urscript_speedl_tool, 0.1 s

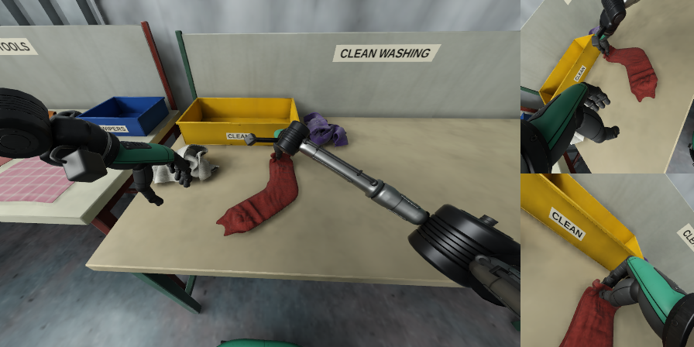R 61 374 501, 0 96 27, 3 -27 96, 3, tips 15 36 126, 21 53 126, 4 54 127, -13 47 121, -27 49 109. L -195 282 250, 0 100 -1, -59 0 -80, 48, tips 15 -15 125, 21 -79 125, 4 -78 125, -13 -79 122, -27 -81 109. Base. Head 3 32. Camera 1234, -1 68 73, 100 1 0

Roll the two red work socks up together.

speedl(in_tool([-0.003, -0.030, -0.010, -0.42, 0.01, 0.00]), a=5) # right
rq_move(255) # right
set_thumb([0.000, 0.000, 0.000]) # right
set_index([0.000, 0.000, 0.000]) # right
set_middle([0.000, 0.000, 0.000]) # right
set_ring([0.000, 0.000, 0.000]) # right
set_little([0.000, 0.000, 0.000]) # right
speedl(in_tool([0.000, 0.000, 0.000, 0.00, 0.00, 0.00]), a=5) # left
rq_move(126) # left
set_thumb([0.000, 0.000, 0.000]) # left
set_index([0.000, 0.000, 0.000]) # left
set_middle([0.000, 0.000, 0.000]) # left
set_ring([0.000, 0.000, 0.000]) # left
set_little([0.000, 0.000, 0.000]) # left
set_base([0.000, 0.000, 0.00])
set_head([0.00, 0.00])
